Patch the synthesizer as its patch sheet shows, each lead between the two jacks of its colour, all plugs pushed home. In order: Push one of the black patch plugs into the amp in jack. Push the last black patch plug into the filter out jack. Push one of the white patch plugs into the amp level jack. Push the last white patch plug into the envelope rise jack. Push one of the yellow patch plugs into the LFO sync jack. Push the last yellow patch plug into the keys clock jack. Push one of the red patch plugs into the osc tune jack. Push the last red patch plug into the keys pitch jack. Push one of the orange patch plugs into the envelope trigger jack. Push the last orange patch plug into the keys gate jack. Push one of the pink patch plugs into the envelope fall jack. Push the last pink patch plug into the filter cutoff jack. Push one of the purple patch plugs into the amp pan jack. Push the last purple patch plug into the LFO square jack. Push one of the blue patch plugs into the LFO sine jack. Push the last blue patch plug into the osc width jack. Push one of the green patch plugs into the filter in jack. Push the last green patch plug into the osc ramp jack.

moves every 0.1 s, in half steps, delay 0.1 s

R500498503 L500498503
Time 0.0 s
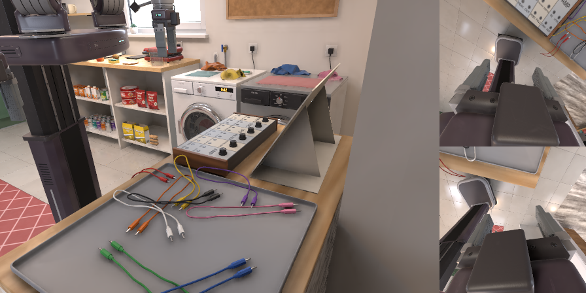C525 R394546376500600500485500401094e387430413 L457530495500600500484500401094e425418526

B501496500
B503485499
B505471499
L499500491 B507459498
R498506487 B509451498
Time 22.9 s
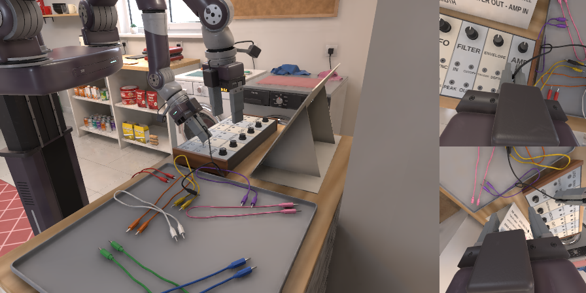C525 R503558417508599506437500578065e445457421 L488588452558576470454500411010e447475476

L498510501
L498512501
L497510502
L497506502
hold
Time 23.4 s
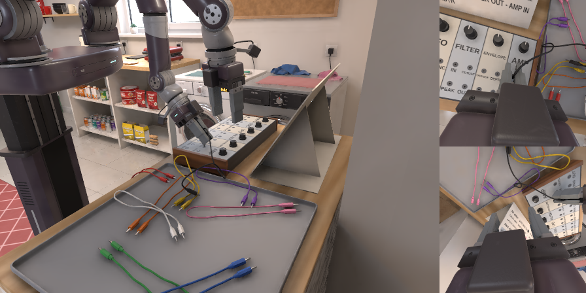C525 R503558417508599506437500578065e445457421 L488590452558576470454500411010e448477475

hold
L497508502
L497516502
L497522502
L497524502
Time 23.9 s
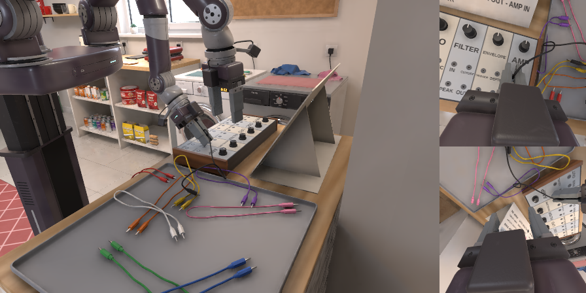C525 R503558417508599506437500578065e445457421 L488591452558575470454500411010e448478475

L497518502
L497514502
L497506502
L497498502
L497496502
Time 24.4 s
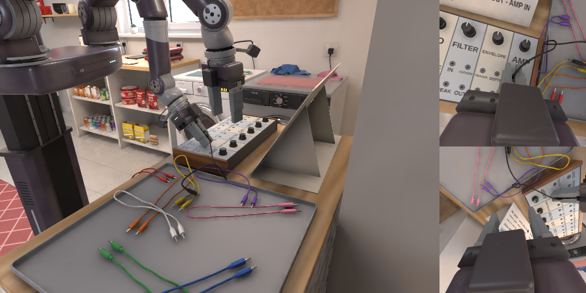C525 R503558417508599506437500578065e445457421 L488592452559575470454500411010e448480475

hold
hold
R484502494494480492500 L497504502
R471508487488460487500 L497512502
R462512481483444483500 L495514503
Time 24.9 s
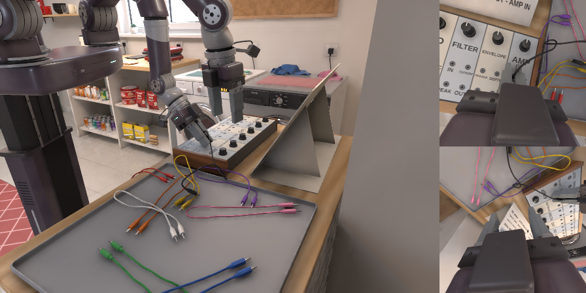C525 R502558417510599505433502574065e444456421 L488592452558576470454500411010e448479475

R463512480479436481500 L497512502
R468512479476430480500 L497508502
R470510482473430480500 L497504502501500502510
R468510483472432481500 L497502502501500502508
R467508484469434481463
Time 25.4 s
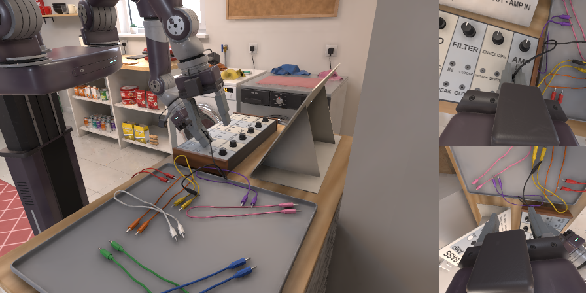C525 R494562411527596497407527524065e437450420 L488592452559575470454500411011e448480475

R467508484467434482500
R468508486464436481500 L495494503
R470508485461436484500 L484478509
R470508485460436489500 L470460517
R471508487464434494500 L460446526
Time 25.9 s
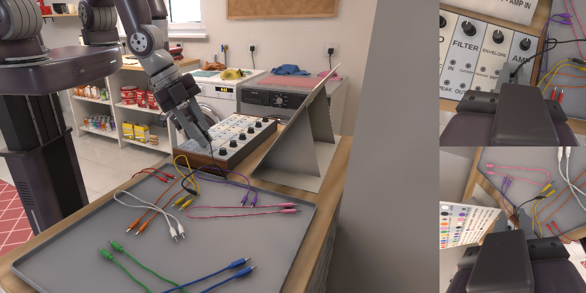C525 R486564407547588490418539459028e432450418 L487591453558576470454500411018e447478475

R471508487466432497500 L456438534
R471508487467432499500 L459438546500502500500
R471508487469432498500 L468442558500504500512
R468510486472430495500 L478448570500506500500
R465512486475428493500 L489454577501506502500
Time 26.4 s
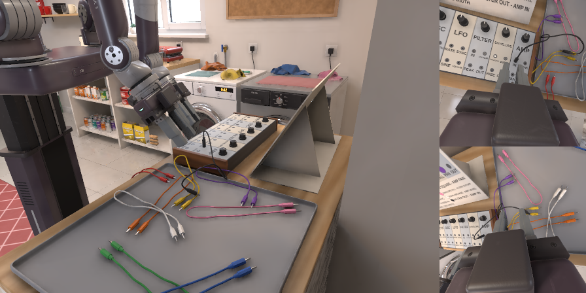C525 R479567403555583495461521411028e429452411 L477576463558576469453500412029e443463481

R464518484479428488500 L494458581501504502500
R464526484484430484500 L498462583500504500500
R472544485488432479500 L499462584500504500500
R483558493493438476500 L499464582500504500500
R496560501496458483500 L499472564
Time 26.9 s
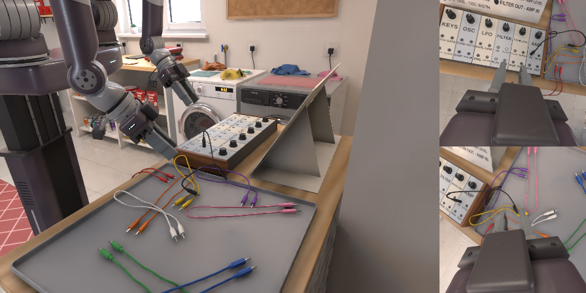C525 R471574398561577518524504403028e426461394 L476565482555576467449500414030e447452501

R506550508498482494500 L500482544
R507530507499496498500 L500490524503500500500
hold
L497498502
hold
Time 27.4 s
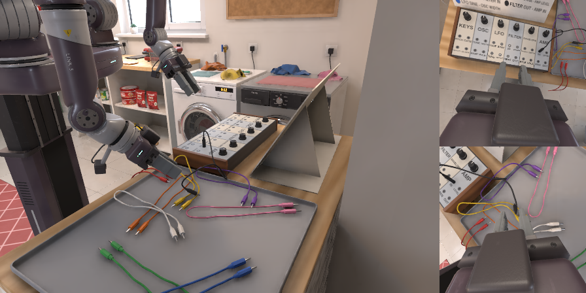C525 R471584398562573529543500410028e428474387 L476561492555577466448500415030e446448511

R501500502501502502500
R513514501508508504500
R524528500513516505488
R528534502512516506500
R525530507508510504500
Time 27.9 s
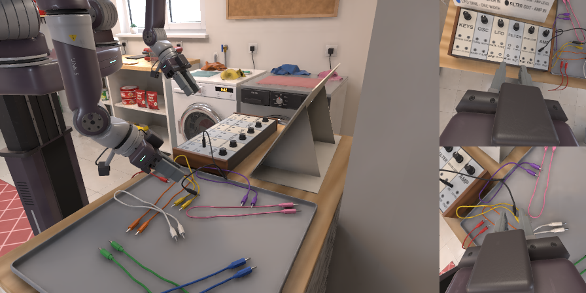C525 R474587398562573529538505408015e430477387 L476561492555577467448500415030e446448511

R517520507
R510512507
hold
hold
hold
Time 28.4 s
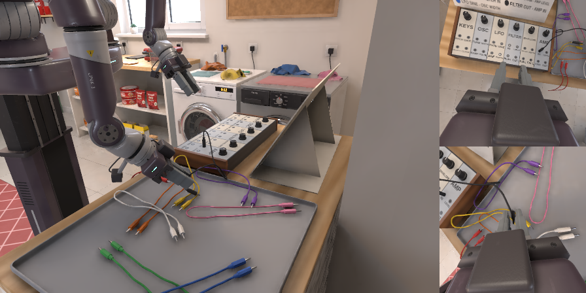C525 R479593399562573529534509406016e433482388 L476561492555577467448500415030e446448511

R498498501500500500484
hold
hold
hold
hold
hold
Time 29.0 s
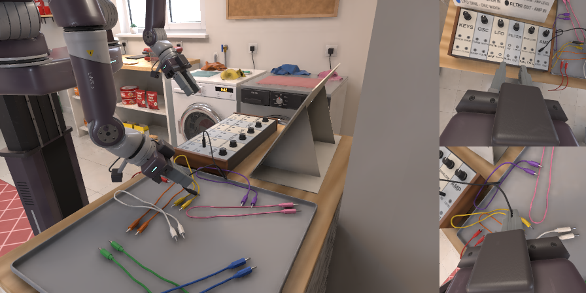C525 R479593399562573529534509406002e433482388 L476561492555577467448500415030e446448511

R500476500 L485492469499504498500
R500452500 L472486434499510498500
R497434502500498497500 L460482406500516500500
R492426506499494496500 L455480392498520501500
R483424514500490493500 L450478386498524501500
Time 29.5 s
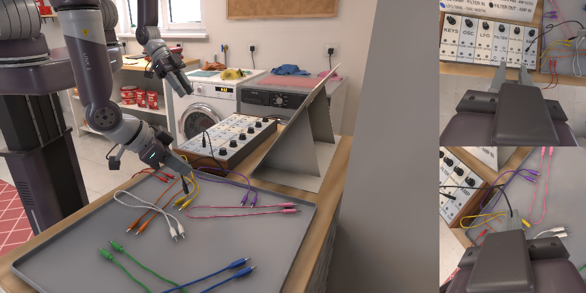C525 R478583400562573529534509406002e432475389 L470559478552577463441501419030e441446502

R474428526499488491500 L449478384498526501500
R466432532500486490500 L451476383498528501500
R460436536499486488500 L452476385498528501500
R458438537499486488500 L452478385498526501500
R456440539499486491500 L452478385498526501500
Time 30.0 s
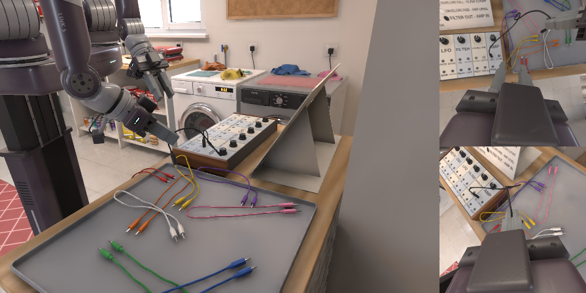C525 R471565406565568534544504410002e424459392 L458554448543577452425500434030e427441486

R456440539499486491500 L459480384500524500500
R458442537500488493500 L468482387500520500500
R468454531501492494500 L480488411498514501500
R479470522 L491494440
R489484513 L499498471497504500500
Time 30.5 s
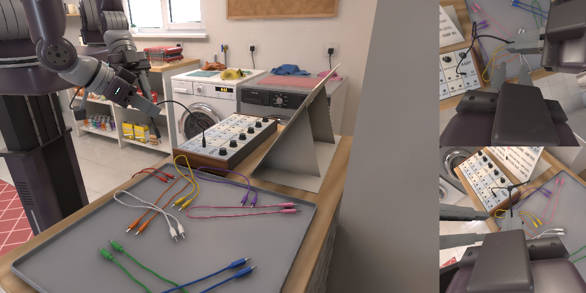C525 R461553413565565539551500414002e415447397 L450550422535577447416501446030e418441477

L500498490
hold
hold
hold
hold
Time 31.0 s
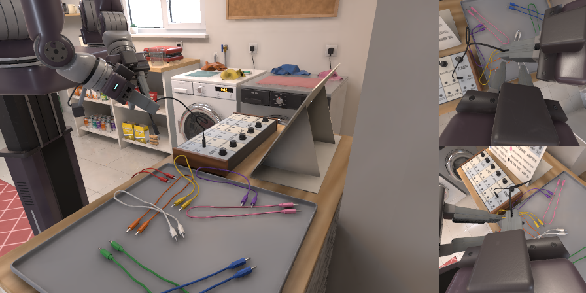C525 R460551414565564540552500415002e414446398 L450550418534576445415500448030e418443476

hold
L498498504
hold
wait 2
L506512505489504488494
L515526507480508475500
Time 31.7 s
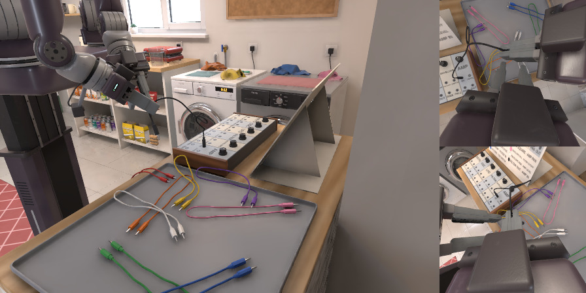C525 R460551414565564540552500415002e414446398 L450550418534576445415500448030e418442476

L518536502470512465500
L519534492466512460500
L512528489471510467500
L506518491481508477500
L502508496488504487500
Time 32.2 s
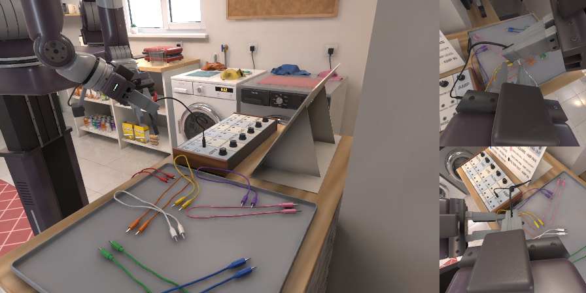C525 R460551414565564540552500415002e414446398 L454558417545551427412512454024e424460468

L500502500
hold
L498498501500500500500
hold
hold
hold
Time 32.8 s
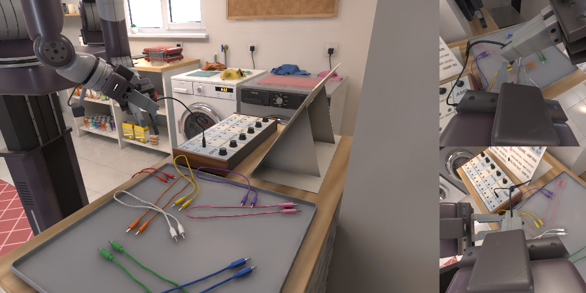C525 R460551414565564540552500415002e414446398 L455559416546545424412515455024e425465466

hold
L509504489
L520508473500500497496
L521510470
L514508475
L508504484
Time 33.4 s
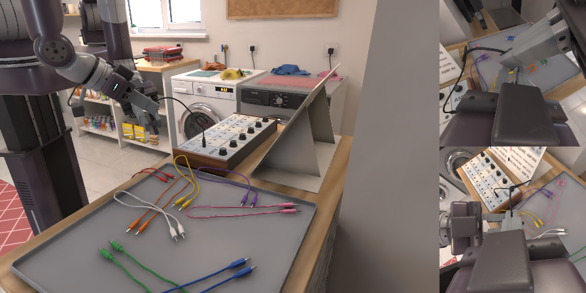C525 R460551414565564540552500415002e414446398 L458561411547545424412516455020e426467465

hold
L498498501
L500498503500500500480
hold
L498498501
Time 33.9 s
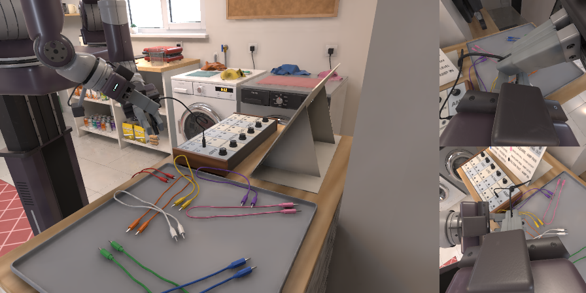C525 R460551414565564540552500415002e414446398 L460562409547545424412516455015e426468464

hold
hold
hold
R503498500500500500510
R505496497
R500492497 L497498502
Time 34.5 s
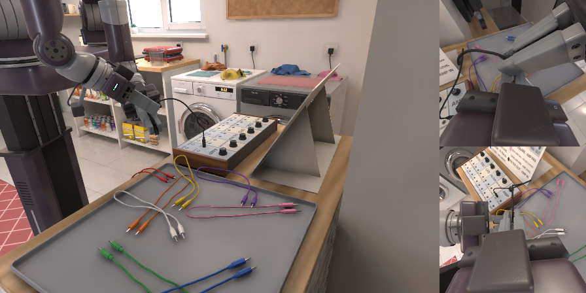C525 R460551414565565540552500415012e414445398 L460562409547545424412516455009e426468464

R493486493499502498500 L498500504
R479472478492510496500
R469460463482516496500 L500500507
R472466451460514492500 L514498527
R486480446440506491500 L532498551
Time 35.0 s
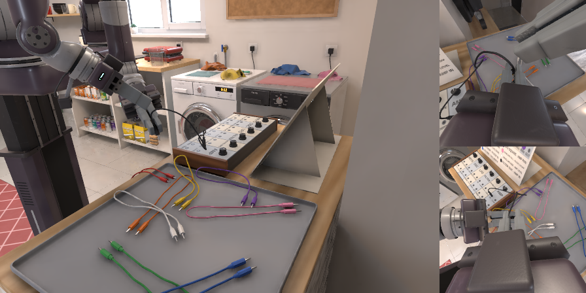C525 R456545407569566529546491411012e407440400 L460563410547545424412516455009e426468464

R504498448429498494500 L545498576501496502500
R517512451426490499540e500506534 L551500592501492504500
R522522455426486506540e526516519 L548500598503486508500
R525528455427484511540e536518516 L547500599505480511500
R527530456428482517527e534528520 L545498601505474514500e538476546
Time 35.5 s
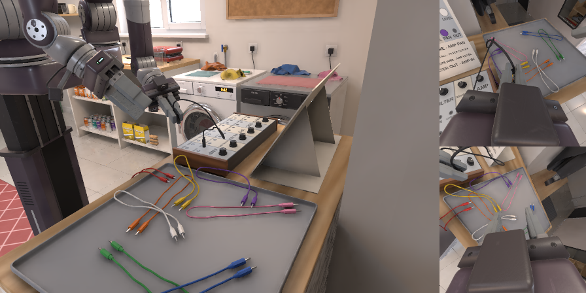C525 R459547394570570491551442437067e404439409 L471562430550548428415513450009e438466475

R529530455433480523500e532532521 L543498602506472515500e526486523
R529530457448474537500 L545498603506470515500
R527532459463470548500 L544500606507470517500
R526530461481464556500 L544500606507470517500
R523526466491460556500 L541500599507472517500
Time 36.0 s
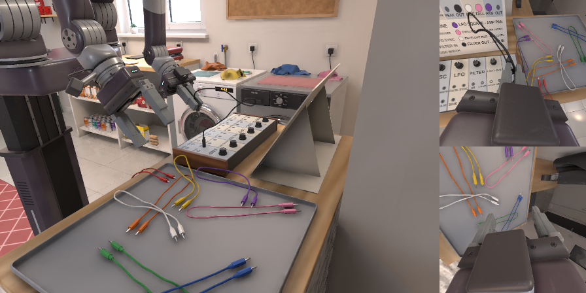C525 R467555383553580473579441481080e413444411 L483562456558559444428505431009e448460488

R515516477498468541500 L527504572505478514500
R507508485500480524500e532500479 L514508544503486508500e503494518
R503504488500488514500e518498484 L507510527502490503500e502506513
R506504488501488512500 L505510524502494503500
R506504488500488514500 L506510525502494503500
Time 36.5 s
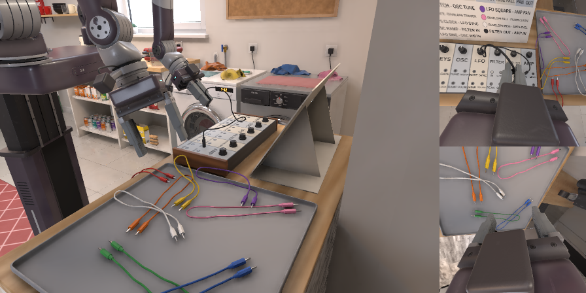C525 R471559378534592481594465500080e421445406 L489564470560566454438502421009e451457498

R506506491500488514500 L509510526502494503500
R506508488499488513500 L507512524501492504500
R508508487500484514500 L503518525501492504500
R517516476503468528500 L497548527503488508500
R526522467504454536500 L491576526504484509500
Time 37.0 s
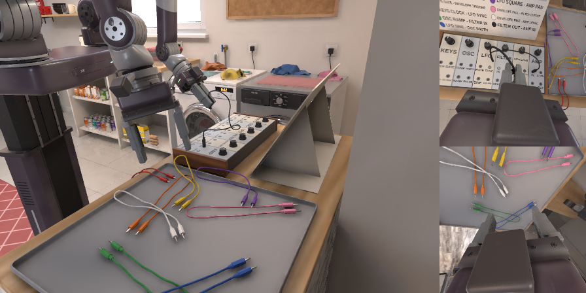C525 R472562375521596485597481514080e431444400 L491569476560569459444501417009e453459501

R527522469503458532500 L491574519503488508500
R519516474501472522500 L493550510502494503500
R508506487500486510500 L492522506
hold
hold
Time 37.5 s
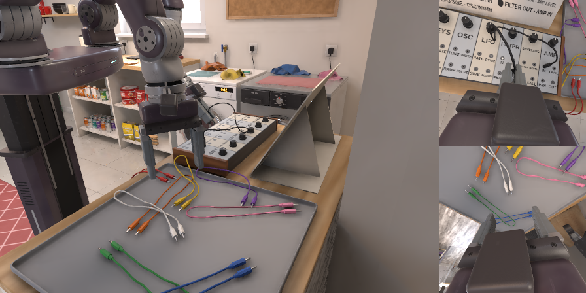C525 R478567368504600491592500539080e437455395 L490582479560572465450500414009e458471499

hold
hold
R497522500499500498460 L500514500
R493546497499500498460 L499526498
R489566495500500500460 L497528500
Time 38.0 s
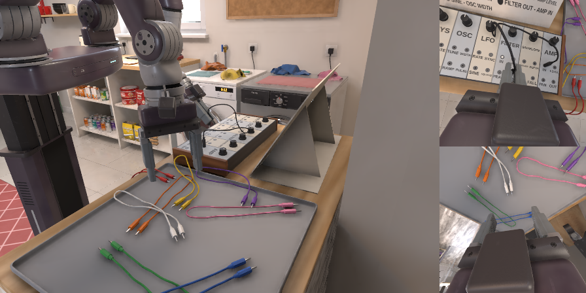C525 R477570368504599491592500539062e438456395 L489584479560572465450500414009e458472498

R488574494500498500479 L497520500
R487578492 L498518501
R488574494 L497518502
R489558495
R494540499
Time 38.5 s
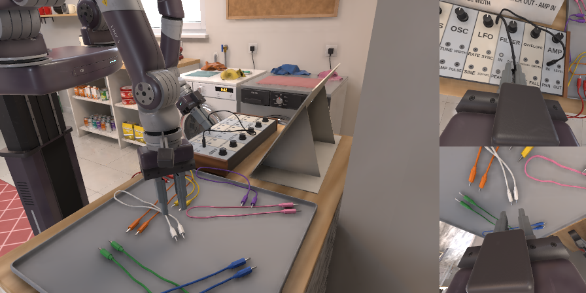C525 R474589366504600491592500540026e442470390 L489588479561571465450500414009e459478497

R500520500
hold
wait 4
R501496502
hold
hold
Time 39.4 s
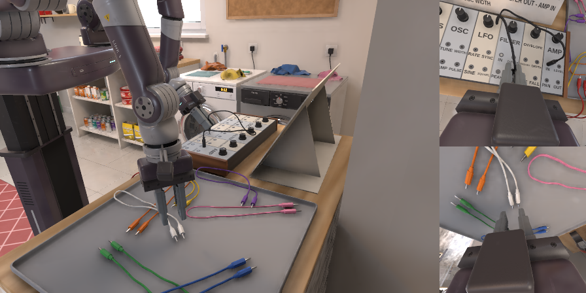C525 R474593365504599491592500540026e443475388 L489588479561571465450500414009e459478498

hold
R504516485500500500489 L497504502
R509536469 L497494502
R511542460500498500500 L498488501
R507534465 L497490502
R500520480 L495498503
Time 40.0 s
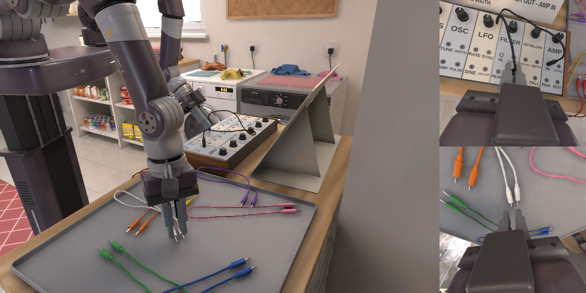C525 R476599360504600491591500540015e443482385 L489588479560572465450500414009e459477498

R498508494 L497504502
R500510500 L498510504
R500518503 L500514503
R493516517 L500510503
R485506530
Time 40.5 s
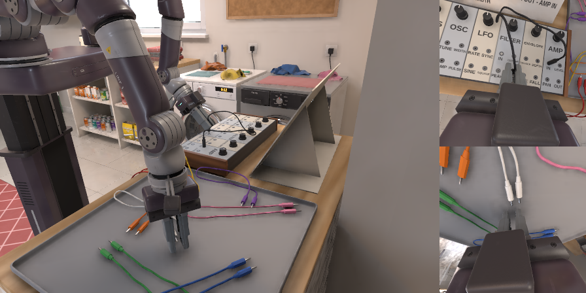C525 R477604357504599491591500541015e443488384 L489589479560572465450500414009e459478498

R489500525
R497498512500500500485
R502500506
R506498505
hold
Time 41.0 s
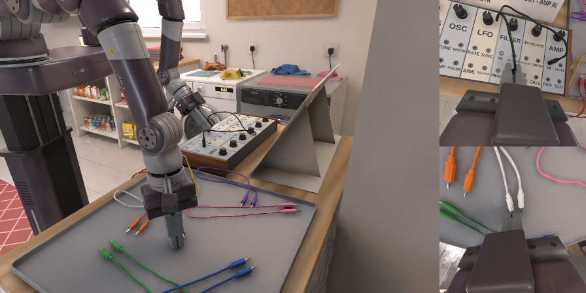C525 R475605361504599491591500541002e444487385 L489590479560572465450500414009e459479498

L498500501
hold
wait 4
R497498502
hold
hold
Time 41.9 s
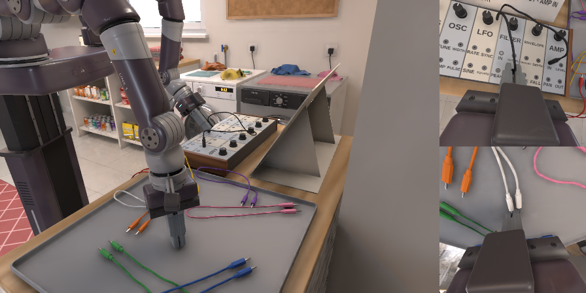C525 R476605362504599491591500541002e444487386 L489590479560572465450500414009e459479497

hold
R494462509 L497508502
R491424519499502498500 L497516502
R491406526500518486500 L497520502
R489414530501538474500 L497522502
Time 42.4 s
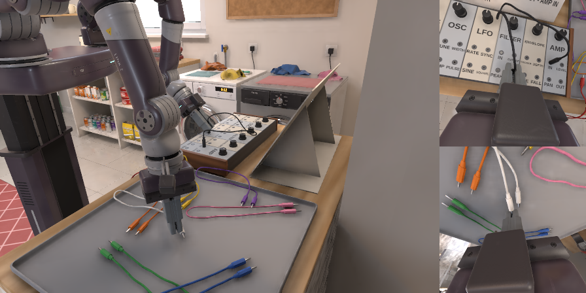C525 R475595364506599490592498539002e443480387 L489591479561571465450501414009e459480497

R491430531499542464500 L497518502
R489446533491536460500
R486456535490532455500 L497512502
R480456551503528446500 L497502502
R477456568521524440500 L497496502
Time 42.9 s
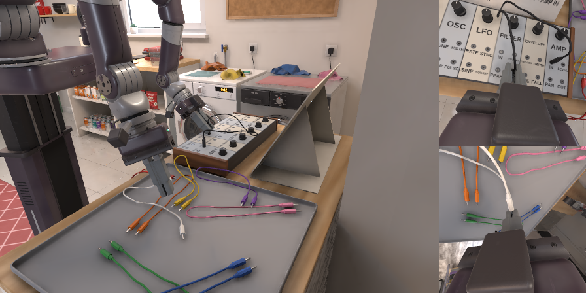C525 R471580372535591479594466509002e438461392 L489592479561571465450500414009e460482497

R475464572540522442500 L497494502
R475474567554520449500
R476482559566520455500
R478486555571518462500
R480488551572516466500
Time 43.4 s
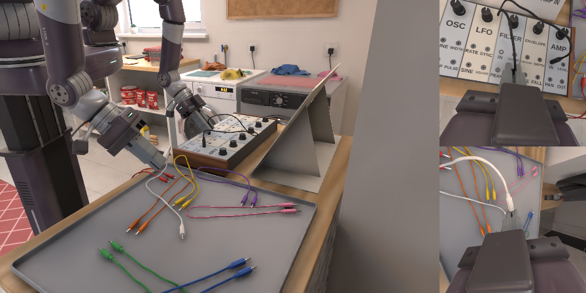C525 R466573387570572501568434469002e431462383 L489592479560572465450500414009e460481497

R479488550572514470500
R479488547575512474500
R478490545577508477500
R479492547576504480500
R478494548576500482500
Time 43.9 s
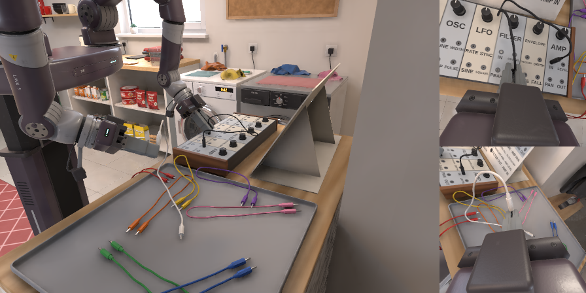C525 R462571398585544530549456425002e421478368 L489592479560572465450500414009e459481497

R476496552576494485500
R476498552571490489500
R477498546551490493500
R482500537528492495500
R489500523510496497500
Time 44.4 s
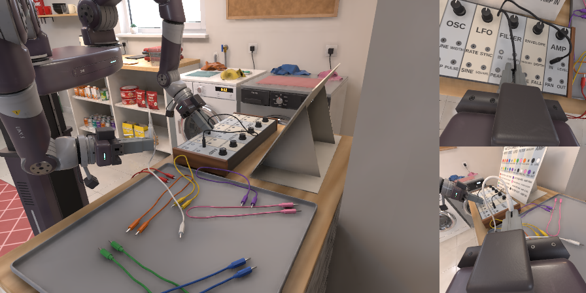C525 R457571410586512550551498414002e416498362 L489592479560572465450500414009e459481497

hold
hold
hold
hold
hold
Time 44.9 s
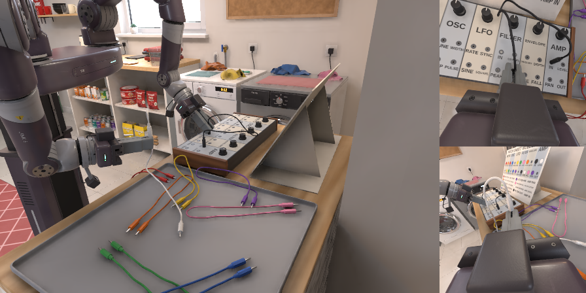C525 R456571412585511552552500415002e416501362 L489592479560572465450500414009e460481497

hold
hold
L497504502
L495512503
L495514503
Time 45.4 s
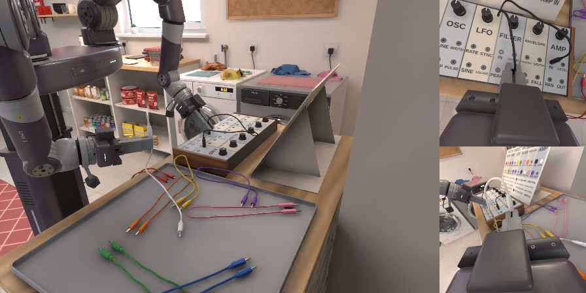C525 R456571412585511552552500415002e416501362 L489592479560572465450500414009e460481497

L497512502
L497506502
L497502502500500503510
L497500502500500503509
hold
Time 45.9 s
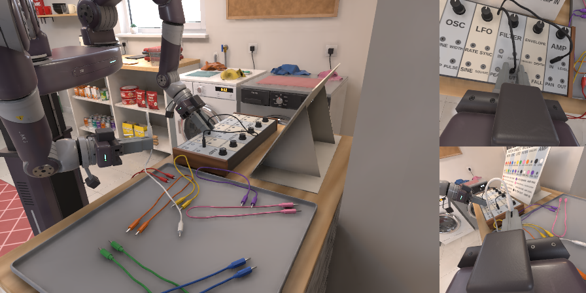C525 R456572412585511552552500414002e416501362 L489592479560572465450500414019e460482497

hold
hold
hold
L495496503
L478474514
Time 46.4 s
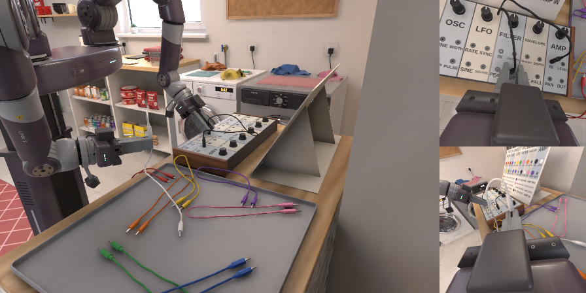C525 R456571412585511551552500414002e416501362 L488592479560572465450500414018e460481497

L456448521
L437426511500506500500
L425418488503512500500
L432426446503518500500
R498498501 L443440410501522502500
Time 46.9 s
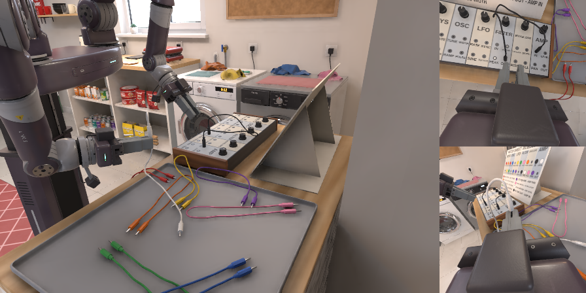C525 R456571412585511552552499415002e416501362 L477578481558573463447500415018e454468497

L452452389501526502500
L455456382502528503512
L455458382501528504500
L456458384501528504500
L456458384501528504500
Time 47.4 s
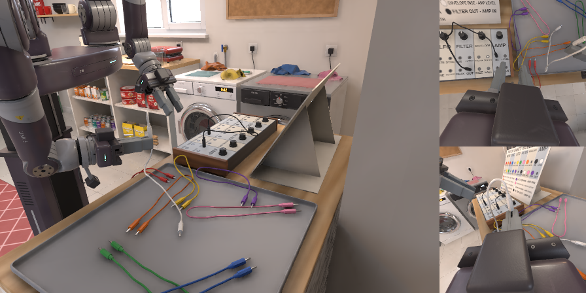C525 R456571412585511552552500414002e416501362 L463565451547575453428501430030e436453482

L457458381502526503500
L457462381501524502500
L462466385500520503500
L471476408500514503500
L482486437500508503500
